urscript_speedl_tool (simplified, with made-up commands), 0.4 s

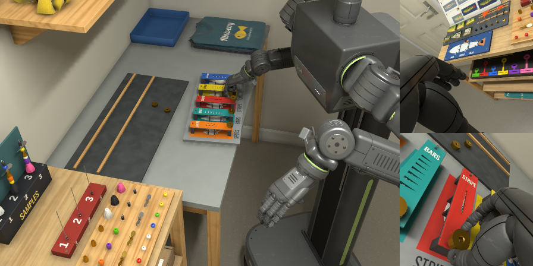R 109 1075 1404, 0 100 1, -95 0 32, 16, tips 13 19 104, 13 58 105, 5 38 53, -8 36 47, -18 35 42. L 160 770 603, 0 100 0, 90 0 43, 81, tips 13 10 103, 18 -89 104, 3 -90 105, -11 -90 102, -24 -88 86. Base. Camera 1963, -1 67 74, 100 2 0

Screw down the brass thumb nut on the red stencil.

right: speedl(in_tool([-0.004, -0.007, 0.009, 0.07, -0.01, -1.38]), a=5)
right: rq_move(184)
right: set_thumb([0.000, -0.007, 0.000])
right: set_index([0.000, 0.004, 0.000])
right: set_middle([0.000, -0.002, 0.017])
right: set_ring([0.000, -0.001, 0.009])
right: set_little([0.001, -0.006, 0.016])
left: speedl(in_tool([0.003, 0.000, -0.001, 0.00, 0.00, 0.00]), a=5)
left: rq_move(0)
left: set_thumb([0.000, 0.000, 0.000])
left: set_index([0.000, 0.000, 0.000])
left: set_middle([0.000, 0.000, 0.000])
left: set_ring([0.000, 0.000, 0.000])
left: set_little([0.000, 0.000, 0.000])
set_base([0.000, 0.000, 0.000])
